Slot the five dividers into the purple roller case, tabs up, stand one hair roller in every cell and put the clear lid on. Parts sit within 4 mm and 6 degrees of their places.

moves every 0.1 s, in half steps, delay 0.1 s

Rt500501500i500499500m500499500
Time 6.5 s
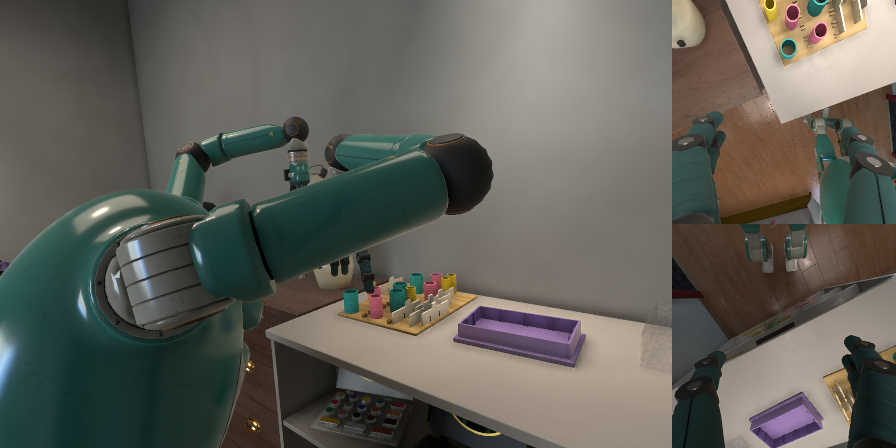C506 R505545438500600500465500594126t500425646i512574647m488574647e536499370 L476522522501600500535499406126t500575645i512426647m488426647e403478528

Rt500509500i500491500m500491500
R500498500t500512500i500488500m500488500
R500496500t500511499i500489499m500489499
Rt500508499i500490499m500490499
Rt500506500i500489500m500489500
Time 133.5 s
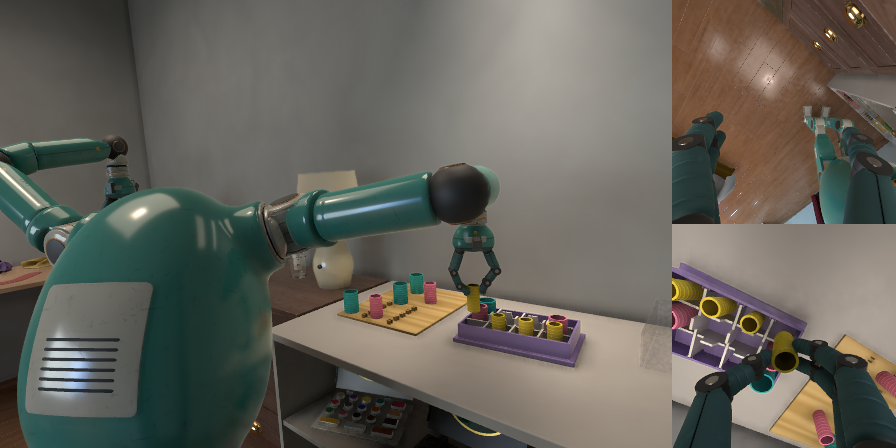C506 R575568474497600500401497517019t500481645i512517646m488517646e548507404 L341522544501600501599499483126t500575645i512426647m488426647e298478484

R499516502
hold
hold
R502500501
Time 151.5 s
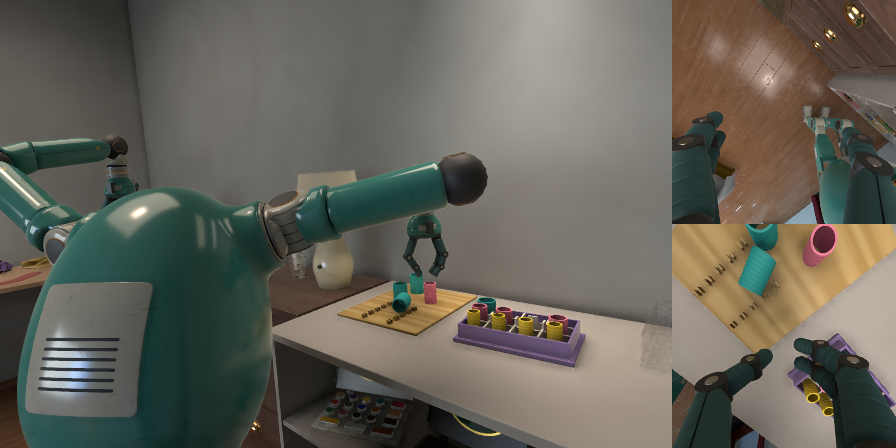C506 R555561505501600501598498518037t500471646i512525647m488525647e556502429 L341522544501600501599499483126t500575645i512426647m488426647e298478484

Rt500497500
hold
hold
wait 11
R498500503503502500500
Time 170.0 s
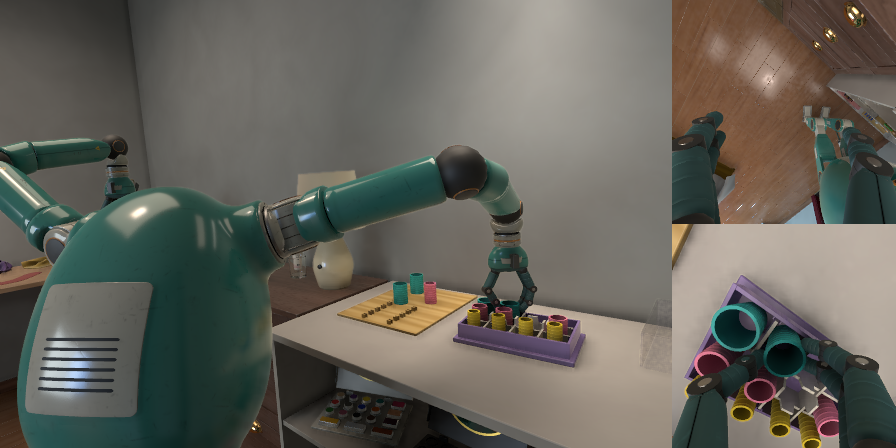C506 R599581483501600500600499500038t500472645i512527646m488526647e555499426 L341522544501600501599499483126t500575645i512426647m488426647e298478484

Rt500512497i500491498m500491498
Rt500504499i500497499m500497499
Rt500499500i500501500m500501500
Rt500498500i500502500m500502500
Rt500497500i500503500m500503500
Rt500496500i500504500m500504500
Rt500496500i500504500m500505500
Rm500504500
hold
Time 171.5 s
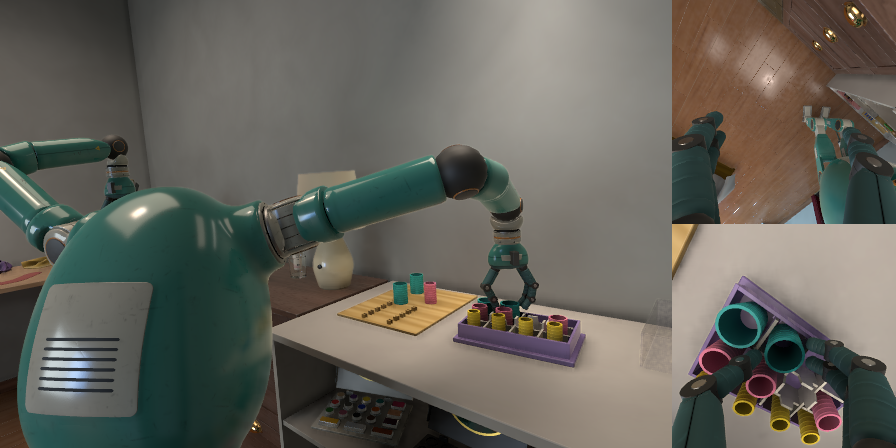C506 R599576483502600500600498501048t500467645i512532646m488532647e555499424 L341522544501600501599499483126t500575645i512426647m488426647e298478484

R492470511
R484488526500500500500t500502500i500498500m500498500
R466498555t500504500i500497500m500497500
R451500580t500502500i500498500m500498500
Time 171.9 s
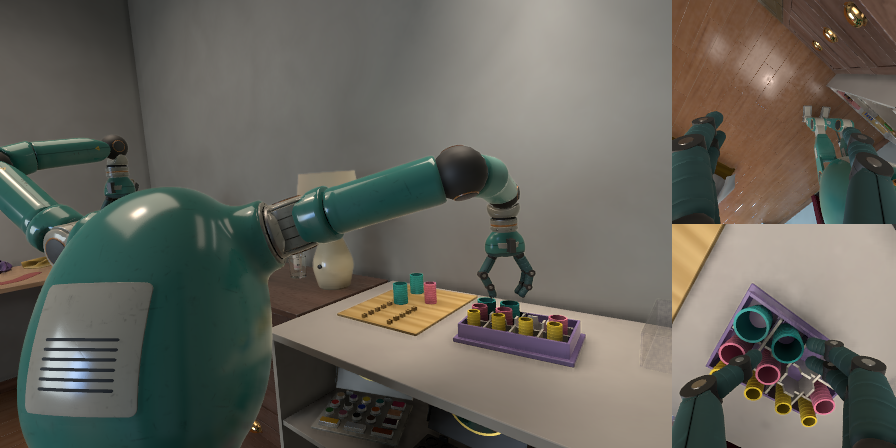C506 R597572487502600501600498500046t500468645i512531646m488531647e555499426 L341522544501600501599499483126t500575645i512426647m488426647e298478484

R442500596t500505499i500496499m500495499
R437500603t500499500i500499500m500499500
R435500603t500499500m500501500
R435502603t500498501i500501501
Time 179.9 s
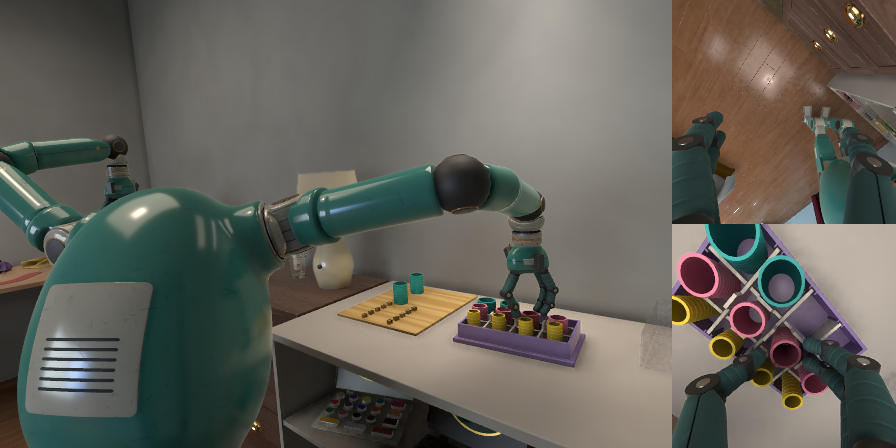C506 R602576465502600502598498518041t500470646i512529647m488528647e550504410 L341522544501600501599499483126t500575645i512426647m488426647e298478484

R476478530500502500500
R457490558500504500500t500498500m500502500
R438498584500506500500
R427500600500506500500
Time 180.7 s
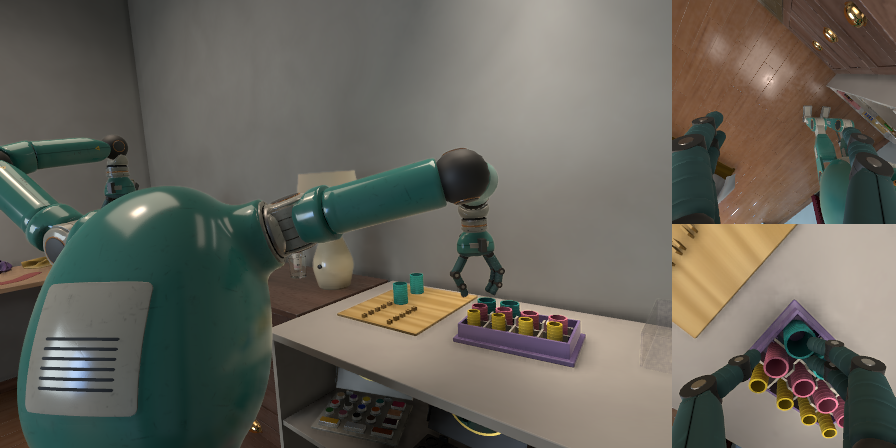C506 R579572496502600501599498511051t500466646i512533647m488534647e556499427 L341522544501600501599499483126t500575645i512426647m488426647e298477484

R419500607500508500500
R419500607500508500500
R421502606500506500500
R421504606502506501500
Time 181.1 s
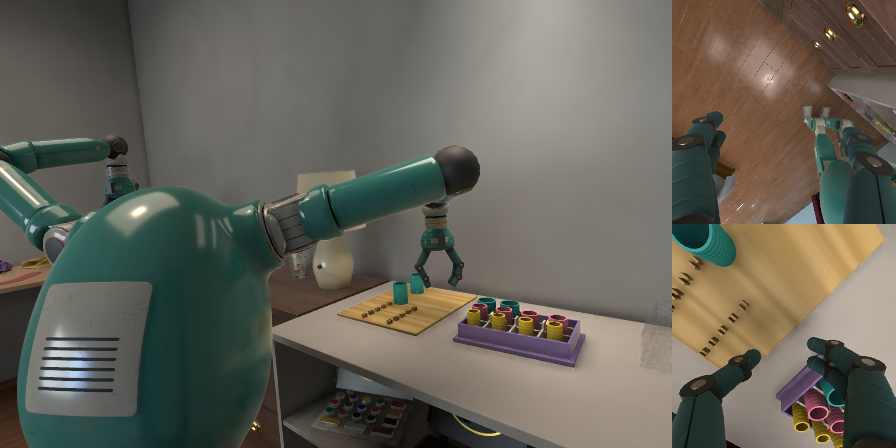C506 R561572519502600500600498506051t500466646i512533647m488534647e557498448 L341522544501600501599499483126t500575645i512426647m488426647e298477484

R423506602502506501500e482488605
R429506594500506500500e476492603
R445504574501506498500e478496580
R466506545
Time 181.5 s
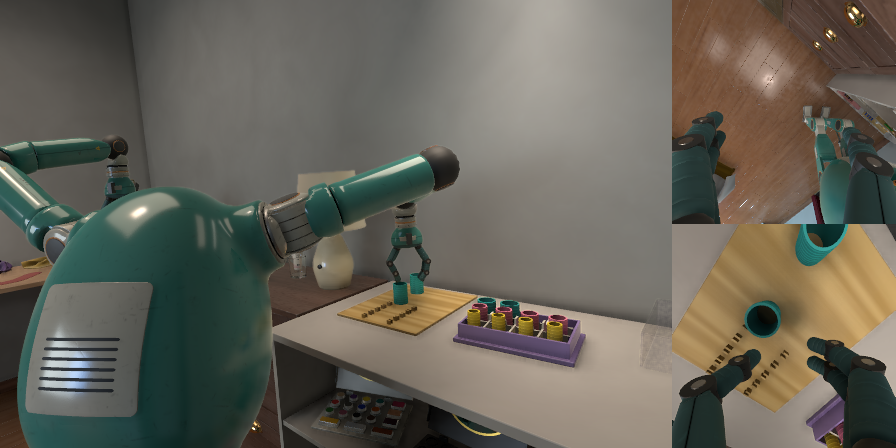C506 R544573541502600499600498501051t500466646i512533647m488534647e553496469 L341522544501600501599499483126t500575645i512426647m488426647e298478484

R485502521
hold
hold
hold
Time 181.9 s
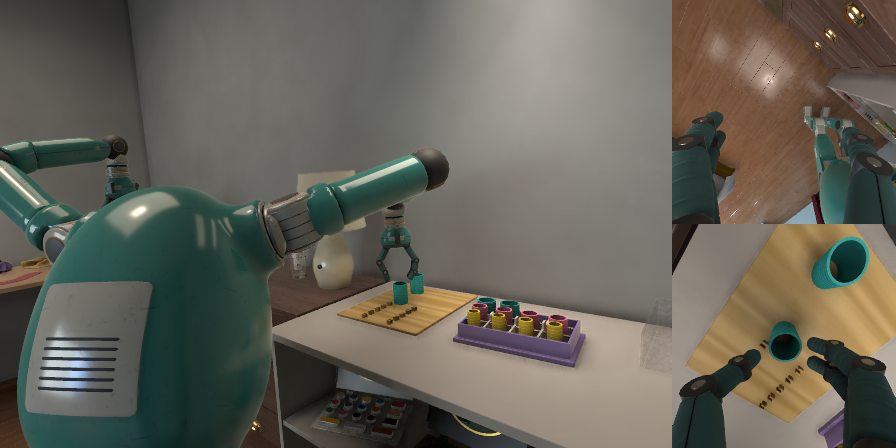C506 R542574544502600500600498501051t500466646i512533647m488534647e552496472 L341522544501600501599499483126t500575645i512426647m488426647e298477484

R500506500
R501514498499500502500t500504500i500495500m500496500
R501528498t500505500i500494500m500495500
R503536500t500505500i500494500m500495500
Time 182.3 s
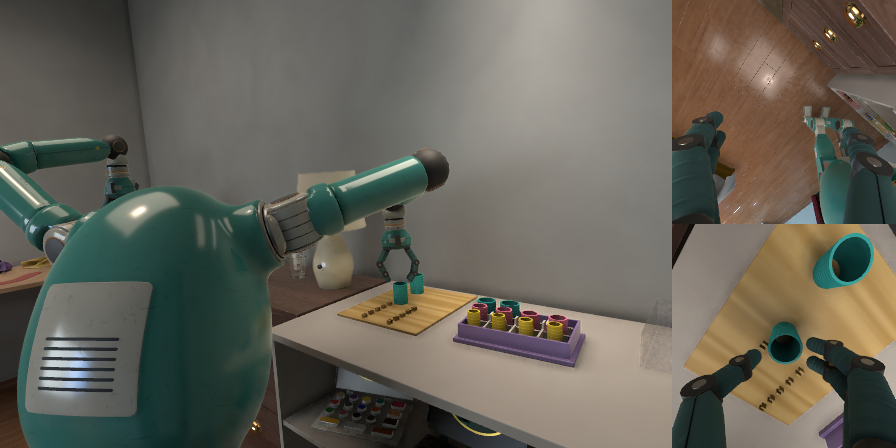C506 R542577544502600500600498501045t500468646i512530647m488531647e552497473 L341522544501600501599499483126t500575645i512426647m488426647e298477484

R503532500t500505500i500494500m500495500
R501520498t500505500i500494500m500495500
Rt500502500i500494500m500495500
R500504500t500504499i500497499m500498499
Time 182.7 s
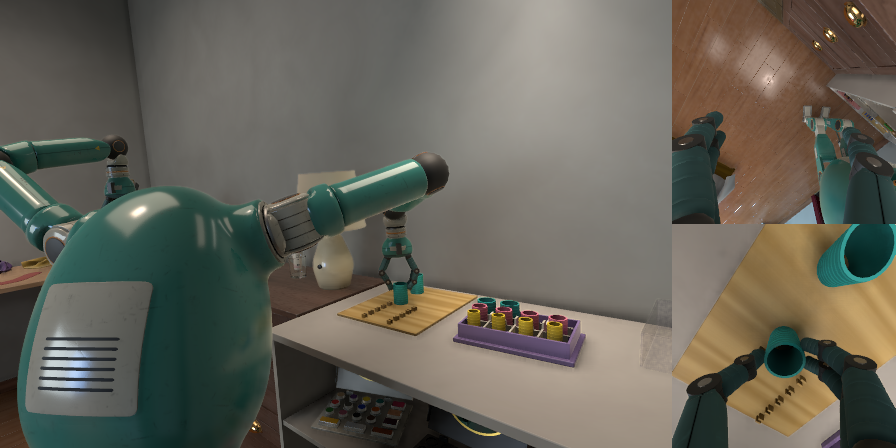C506 R542581544502600500600498501037t500471646i512525647m488526647e552499473 L341522544501600501599499483126t500575645i512426647m488426647e298477484

Rt500510497i500493497m500494498
Rt500517495i500489496m500489497
Rt500517494i500487496m500488497
Rt500517495m500488497
R500498500i500487496
R502484497
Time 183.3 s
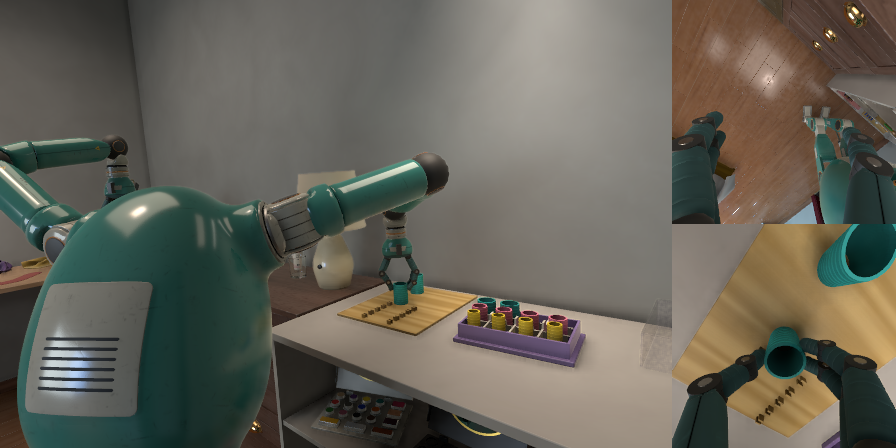C506 R542582544502600500600498501035t500473645i512525646m488526646e552499474 L341522544501600501599499483126t500575645i512426647m488426647e298477484

R510466490
R529438469
R551418445
R572420426
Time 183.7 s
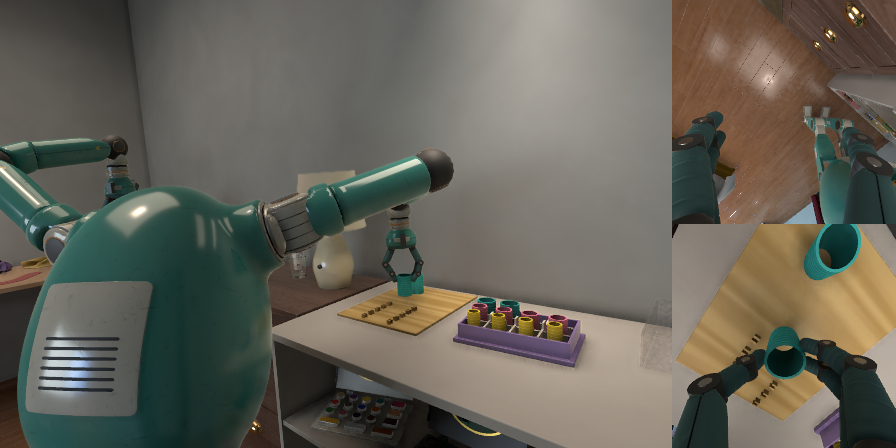C506 R548569538502600500600498501035t500474645i512525646m488526646e554496464 L341522544501600501599499483126t500575645i512426647m488426647e298477484

R583442414
R589470409
R589490409500500500500
R589500409
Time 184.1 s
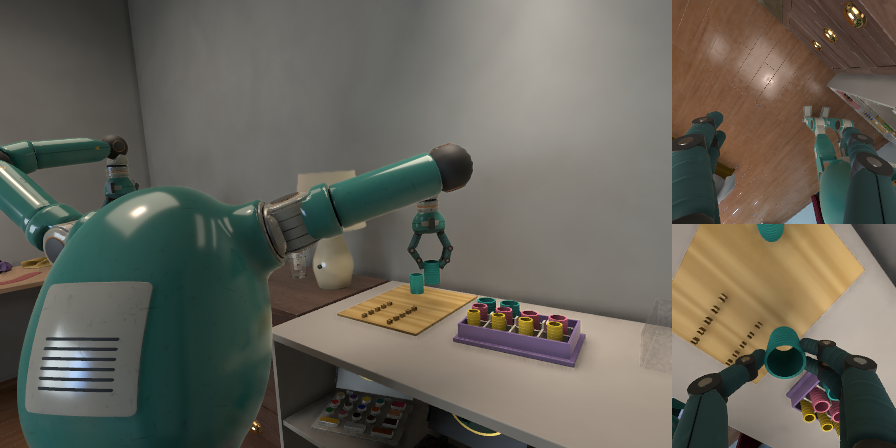C506 R569561516501600501600499501035t500474645i512525646m488526646e557497444 L341522544501600501599499483126t500575645i512426647m488426647e298477484

R589500409e499516428
R589500409e496518436
R586500409e495516445
R587500407e493510451
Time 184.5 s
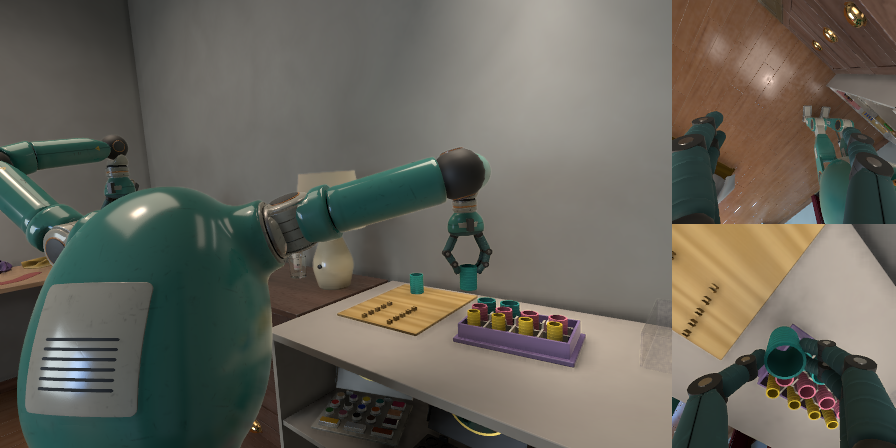C506 R586561499501600501600499501035t500474645i512525646m488526646e556500429 L341522544501600501599499483126t500575645i512426647m488426647e298478484

R586500409500500500500e493508461
R587500412e494506471
R580502417e497506483
R562506436
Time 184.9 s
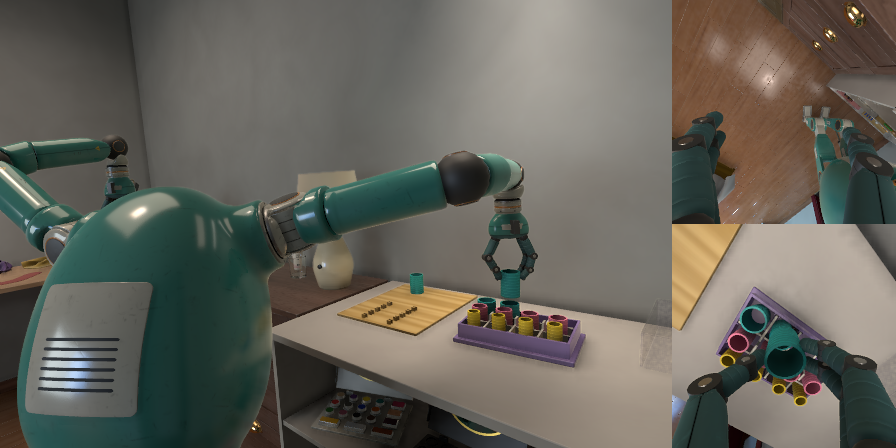C506 R605562480501600501600499501035t500474645i512525646m488526646e555502423 L341522544501600501599499483126t500575645i512426647m488426647e298478484

R540510457
R519516479
R507520493
R502518501
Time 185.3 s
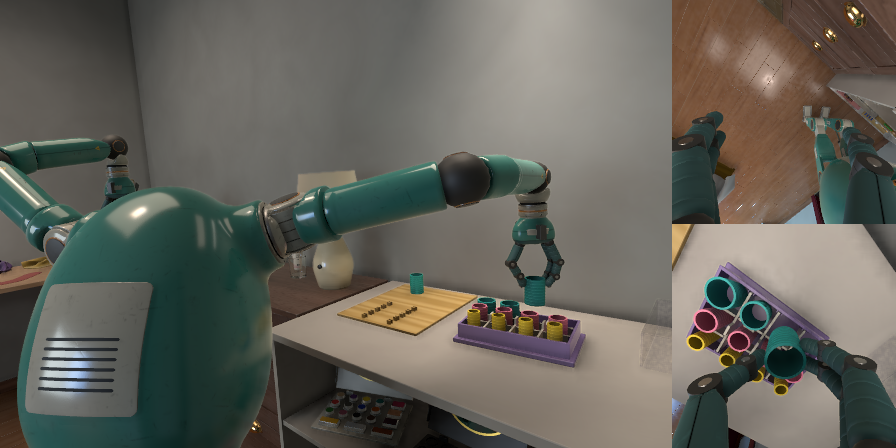C506 R610565475501600501600499501035t500474645i512525646m488526646e555502422 L341522544501600501599499483126t500575645i512426647m488426647e298478484

R499510502
R499504502
hold
hold
hold
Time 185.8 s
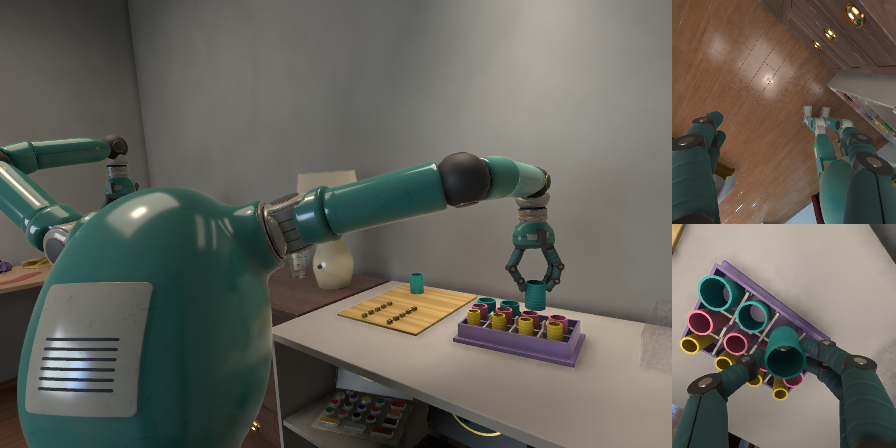C506 R610566475502600501600498501035t500474645i512525646m488526646e555502423 L341522544501600501599499483126t500575645i512426647m488426647e298478484

hold
R500500503498500499500
R500504503
R500508503497500498500
R499520502
R499532502
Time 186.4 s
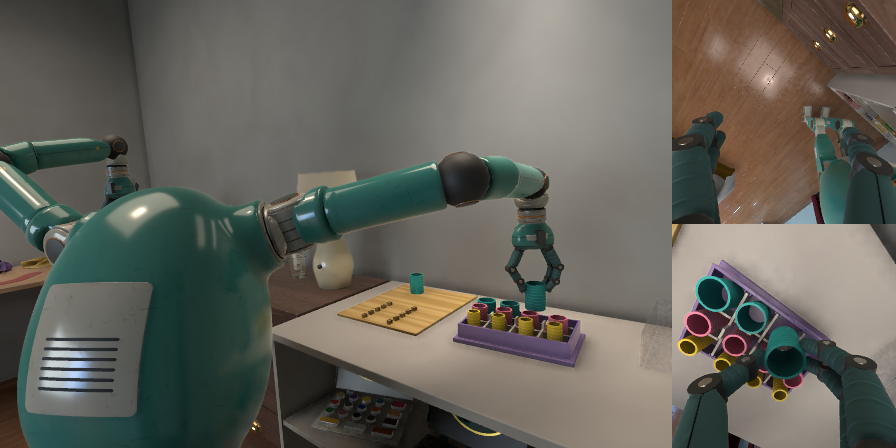C506 R610567475503600499600497501035t500474645i512525646m488526646e555502424 L341522544501600501599499483126t500575645i512426647m488426647e298478484

R500540500
R500544500
R500542500
R500536500
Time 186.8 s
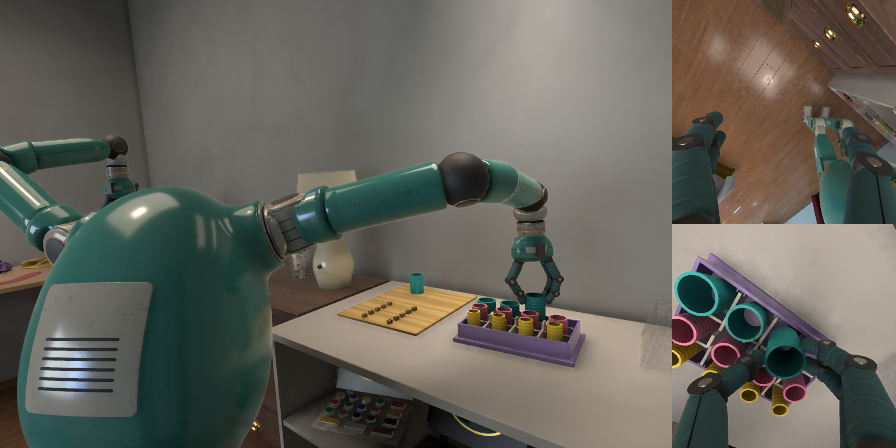C506 R610576475503600499600497501035t500474645i512525646m488526646e556502425 L341522544501600501599499483126t500575645i512426647m488426647e298478484

R501524498
R500512500
R500504500
hold
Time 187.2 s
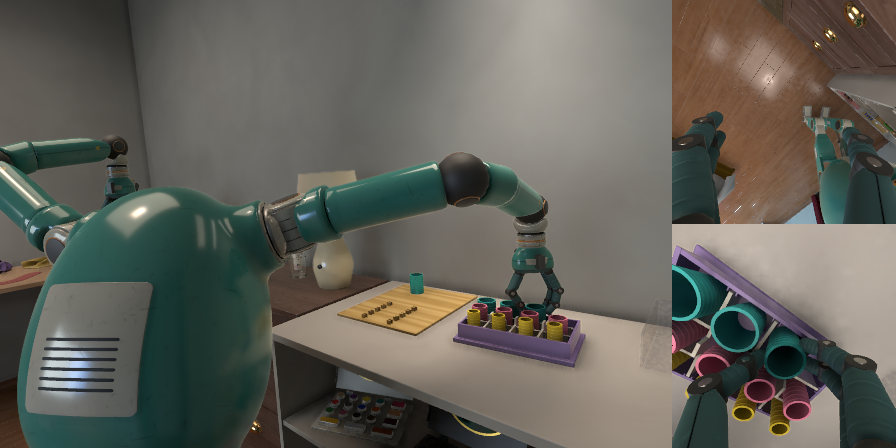C506 R610581475503600499600497501035t500474645i512525646m488526646e556502426 L341522544501600501599499483126t500575645i512426647m488426647e298478484

hold
Rt500508498i500493499m500493499
Rt500500501i500499500m500499500
Rt500499500i500501500m500501500
Rt500498500i500503500m500503500
Rt500497500i500504500m500504500
Rt500495500i500506500m500505500
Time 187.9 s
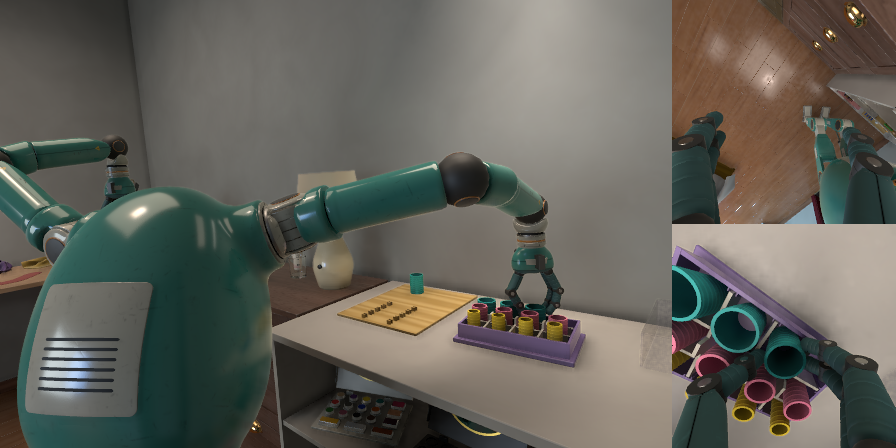C506 R610581475503600499600497501040t500471646i512527647m488529647e556502426 L341522544501600501599499483126t500575645i512426647m488426647e298478484

Rm500503500
hold
hold
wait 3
R500490500
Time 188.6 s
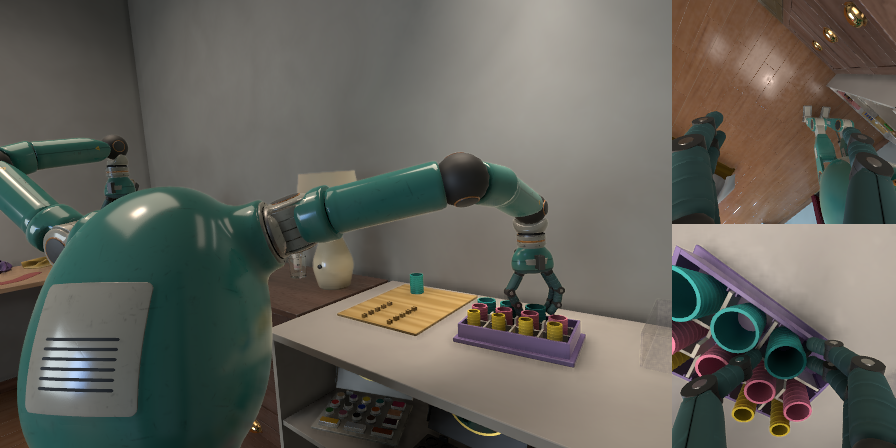C506 R610581475503600499600497501049t500466646i512532647m488532647e556502426 L341522544501600501599499483126t500575645i512426647m488426647e298478484

R500474500
R500462500t500499500i500501500m500502500
R499460502
R492468514
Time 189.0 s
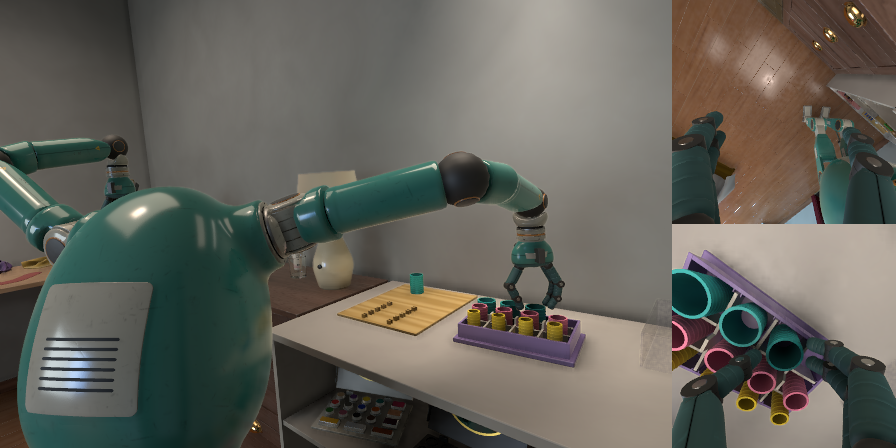C506 R610575475503600499600497501050t500466646i512533647m488533647e555502425 L341522544501600501599499483126t500575645i512426647m488426647e298478484

R481484533
R465496563
R451502590
R441502608
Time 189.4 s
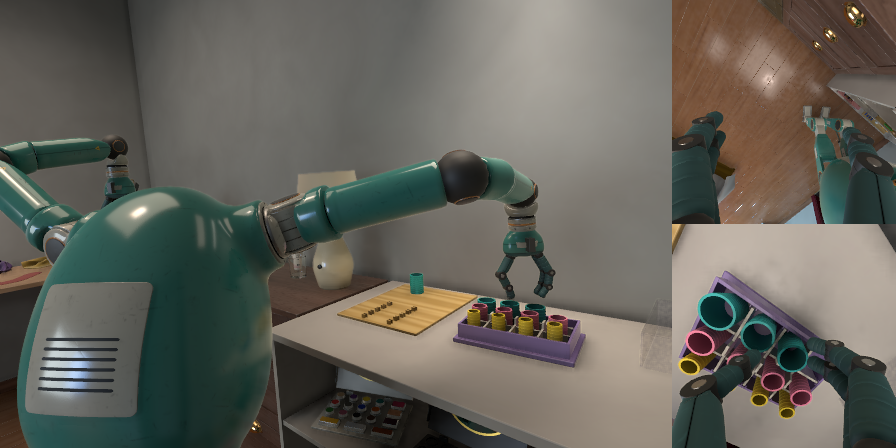C506 R605572485503600499600497501051t500466646i512533647m488534647e556500430 L341522544501600501599499483126t500575645i512426647m488426647e298478484

R438500613
R438500615502500501500
R437500617
R436500614e495490590
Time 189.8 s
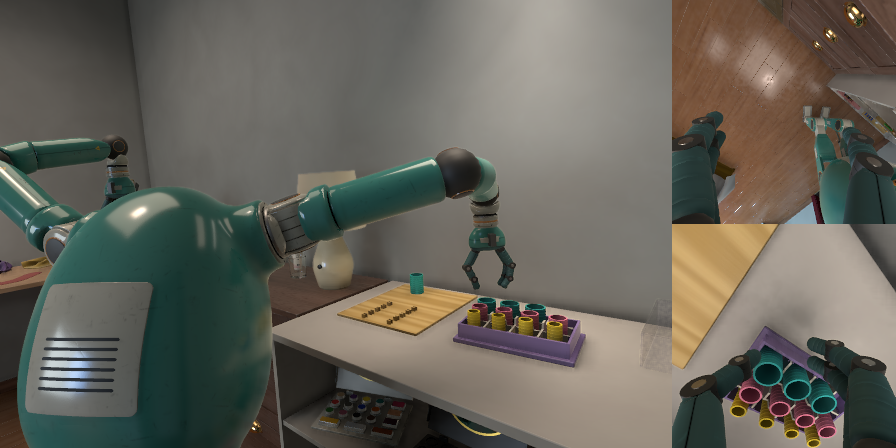C506 R591572509502600499600498501051t500466646i512533647m488534647e557499446 L341522544501600501599499483126t500575645i512426647m488426647e298477484

R436500614e489488592
R438498615502500501500e482490598
R438502613e476496600
R436502614e469502603
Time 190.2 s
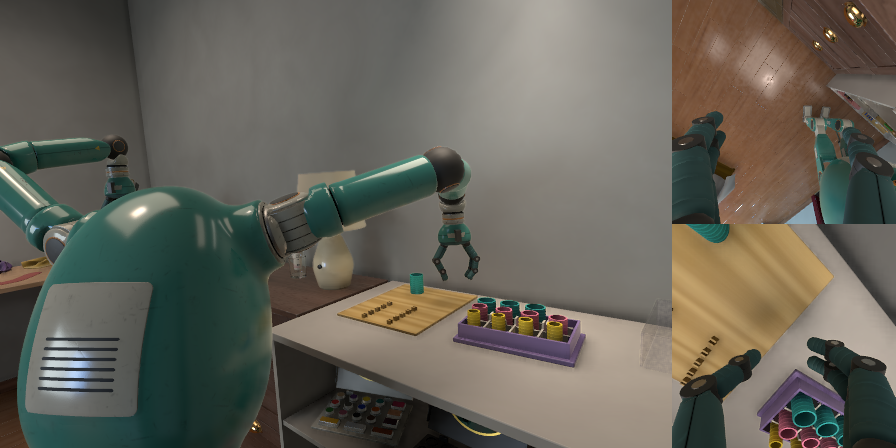C506 R577572534502600499600498501051t500466646i512533647m488534647e554497467 L341522544501600501599499483126t500575645i512426647m488426647e298477484

R436502614e461506604
R440504609e452508599
R444510600
R457508578
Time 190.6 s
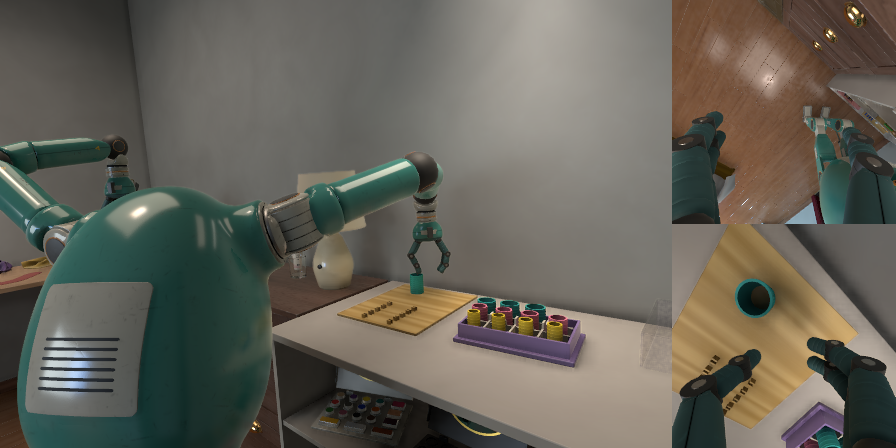C506 R564573557502600499600498501051t500466646i512533647m488534647e544499489 L341522544501600501599499483126t500575645i512426647m488426647e298478484

R474506548502500501500
R488504521
hold
hold
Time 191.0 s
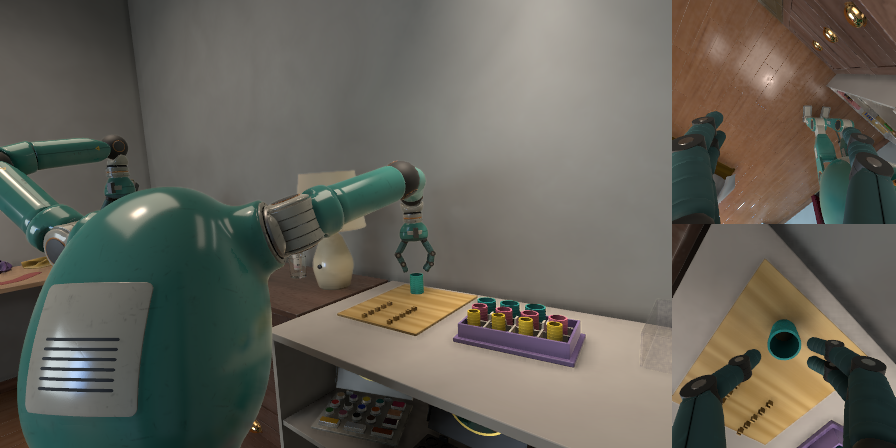C506 R559574567501600499600499501051t500466646i512533647m488534647e540502495 L341522544501600501599499483126t500575645i512426647m488426647e298478484

hold
hold
R502504501501500498500
R502512501t500504500i500495500m500496500
R502528501t500505500m500495500
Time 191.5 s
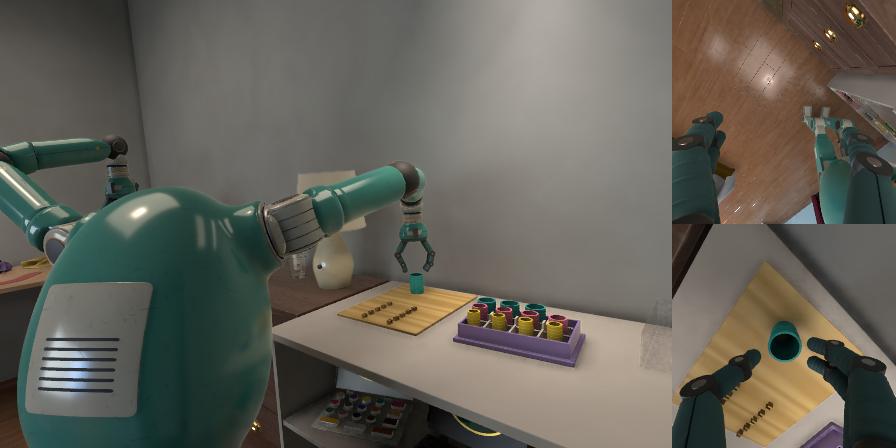C506 R559575567502600500600498501049t500466646i512532647m488533647e540502495 L341522544501600501599499483126t500575645i512426647m488426647e298478484

R502538501t500505500i500494500m500495500
R500532500t500506500i500494500m500495500
R500520500t500506500i500494500m500495500
Rt500500499i500499500m500495500
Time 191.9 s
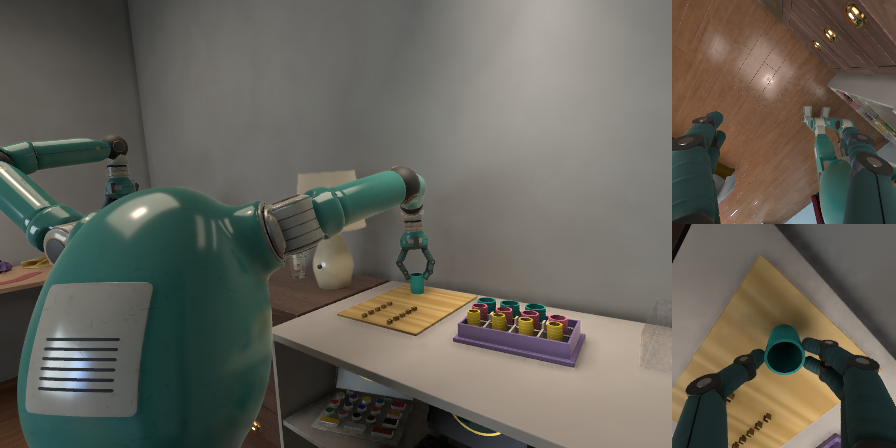C506 R559581567502600500600498501038t500472646i512527647m488527647e540505496 L341522544501600501599499483126t500575645i512426647m488426647e298478484

R500504500t500502499i500498499m500499500
Rt500508498i500493498m500496499
Rt500515496i500489497m500492498
Rt500519494i500486496m500488496
hold
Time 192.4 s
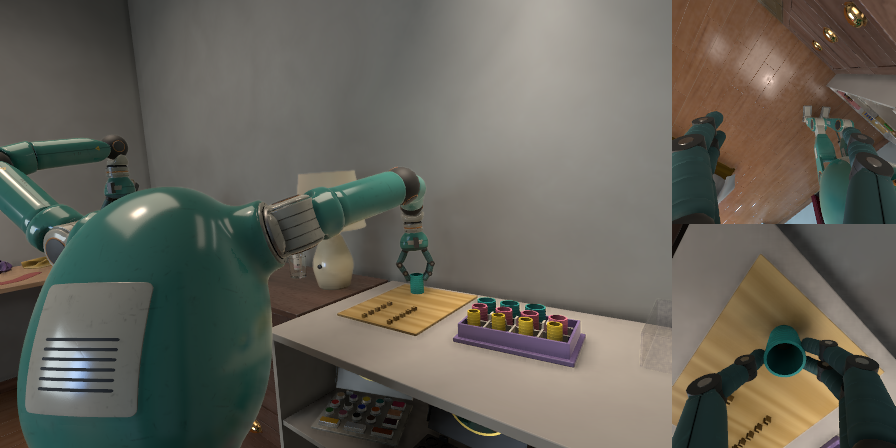C506 R559582567502600500600498501035t500474645i512527647m488525646e540505496 L341522544501600501599499483126t500575645i512426647m488426647e298478484

R500498500t500517495i500485496
R502486497
R506468487
R521438466
R537418441500498500500e529448435
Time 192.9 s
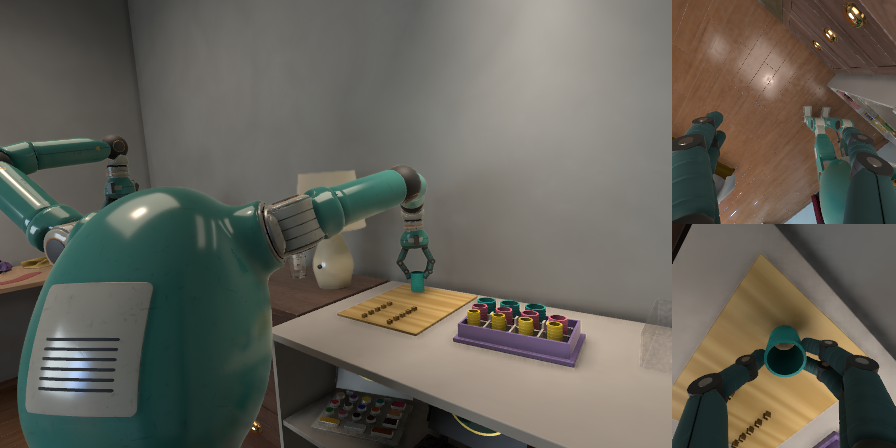C506 R561575564502600500600498501035t500474645i512526647m488525646e543502492 L341522544501600501599499483126t500575645i512426647m488426647e298478484

R553420415500496500500
R560440398500494500500
R565470394500494500500
R565490394500494500500
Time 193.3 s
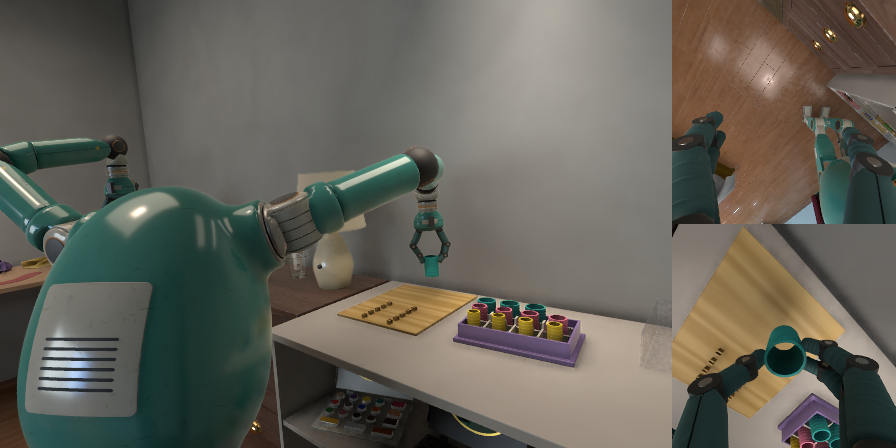C506 R572562546502600501600498504035t500474645i512526647m488525646e552494471 L341522544501600501599499483126t500575645i512426647m488426647e298477484

R565498394499494502500
R563500393
R563500393498496499500
R565500394498494499500
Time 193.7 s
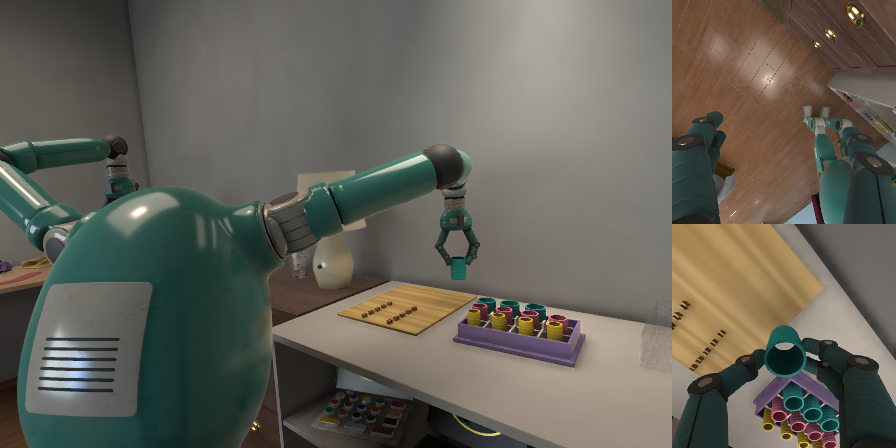C506 R586562523502600501600498507035t500474645i512526647m488525646e557497451 L341522544501600501599499483126t500575645i512426647m488426647e298477484

R565500394500494500500
R566500392500496500500
R563500393499496502500
R565500394499494502500e496518446
